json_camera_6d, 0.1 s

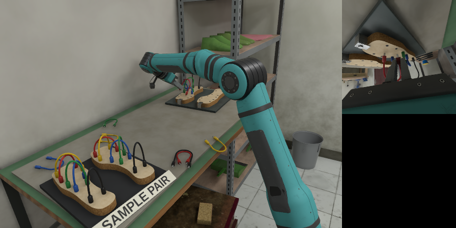R 46 -146 1350, 67 45 60, -51 -31 80, 10. Camera 490, -6 -92 -39
{"arm": {"position": [0.046, -0.146, 1.350], "rotation": [-0.547, 0.837, -0.022, -0.508, -0.311, 0.803], "gripper": 0.010}}

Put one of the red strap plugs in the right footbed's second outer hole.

{"arm": {"position": [0.051, -0.133, 1.357], "rotation": [-0.547, 0.837, -0.021, -0.508, -0.312, 0.803], "gripper": 0.009}}
